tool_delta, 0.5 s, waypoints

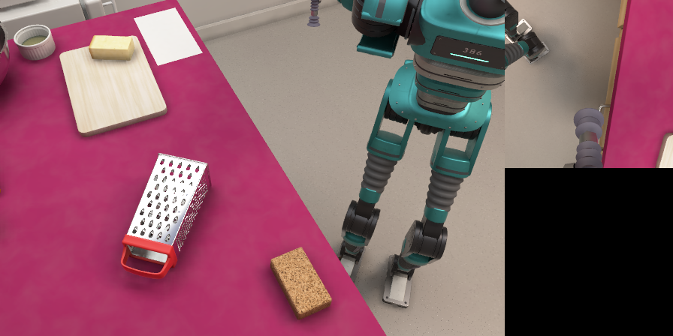R 111 550 776, 1 96 -29, -69 -21 -69, 40. Camera 793, -1 79 62, 100 1 0

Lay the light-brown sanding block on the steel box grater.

R527533523498500500500
